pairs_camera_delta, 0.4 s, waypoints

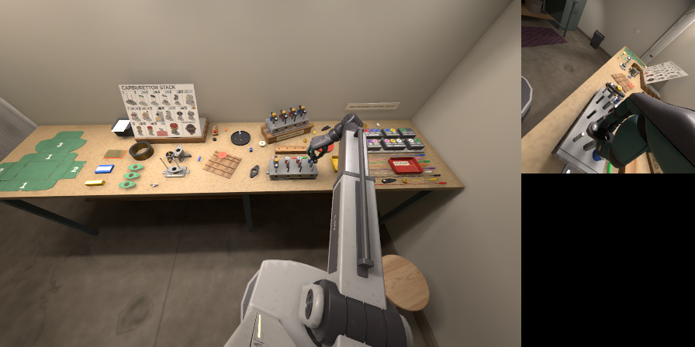R 280 -86 902, -1 58 81, -100 -1 0, 19, tips 15 29 122, 24 63 123, 7 64 123, -8 29 64, -17 31 56. Base. Camera 1678, 0 -58 -82

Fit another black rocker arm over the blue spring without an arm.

position x=+1 y=+4 z=+4 rotation rx=+0.0 ry=-0.8 rz=-1.3 grip=-15 thumb thumb_x=+2 thumb_y=+17 thumb_z=-5 index index_x=-1 index_y=-9 index_z=-2 middle middle_x=-1 middle_y=-8 middle_z=-3 ring ring_x=+0 ring_y=+0 ring_z=-1 little little_x=+1 little_y=+0 little_z=+1 | base forward=+0 left=+0 turn_left=+0.0
